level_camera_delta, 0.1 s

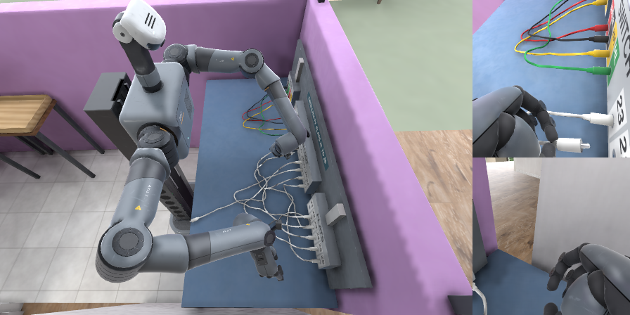R 110 842 88, 40 91 11, 10 8 -99, 6, tips 17 31 108, 25 62 109, 6 44 75, -13 40 66. L 206 909 578, 43 90 -7, 55 -32 -77, 0, tips 15 -36 108, 24 -50 110, 6 -44 68, -13 -41 60. Base. Camera 984, -3 85 53, 100 4 0

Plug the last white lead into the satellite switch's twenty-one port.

R500500500500500500499t500500500i500500500m500499499r500500500 L510502500502504504501t503495498i500505497m500500500r500500500 B500500500
